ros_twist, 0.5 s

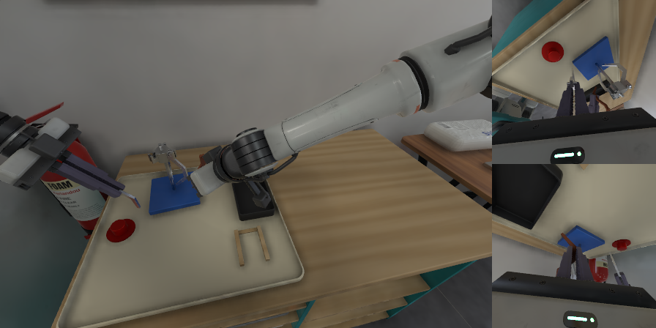R 543 65 108, 54 46 -71, -63 77 2, 10. L 505 245 141, 5 -57 -82, 94 -25 23, 5. Base. Camera 155 -10 472, 77 -9 -63, -12 -99 0

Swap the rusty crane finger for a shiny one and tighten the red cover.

right_twist: {linear: {x: 0.034, y: -0.028, z: -0.004}, angular: {x: 0.00, y: 0.00, z: 0.00}}
right_gripper: {position: 0.000}
left_twist: {linear: {x: 0.021, y: -0.008, z: -0.004}, angular: {x: 0.18, y: 0.98, z: 1.61}}
left_gripper: {position: 0.000}
cmd_vel: {linear: {x: 0.000, y: 0.000}, angular: {z: 0.000}}
